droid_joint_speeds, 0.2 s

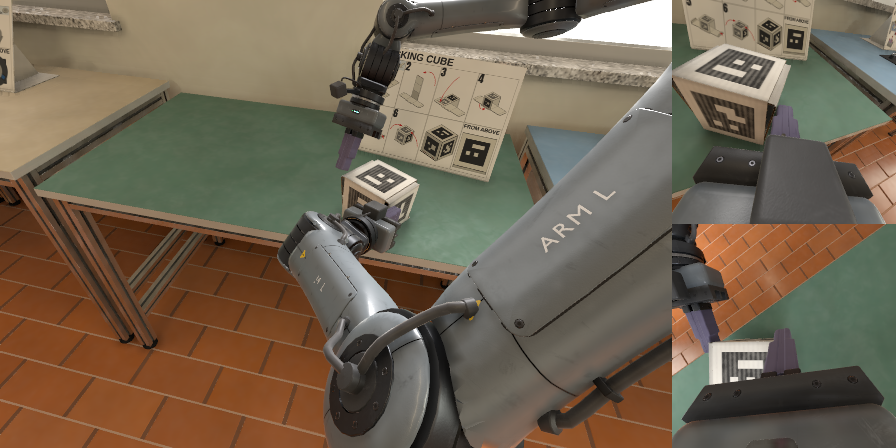R joints 64 8 -76 57 -66 -2 -148, 536 70 141, -7 50 -87, 99 14 0, 0. L joints 11 39 -43 87 -43 23 13, 393 67 86, 14 -95 -29, -99 -14 0, 0. Torso joints 513. Base. Camera 92 550 535, 52 -55 -65, -70 -71 4

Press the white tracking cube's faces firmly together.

[0.11, -0.19, -0.07, -0.42, 0.02, 0.15, -0.16, 1.00, 0.01, 0.00, 0.00, 0.00, 0.00, 0.00, 0.00, 1.00, 0.000, 0.000, 0.000, 0.00]
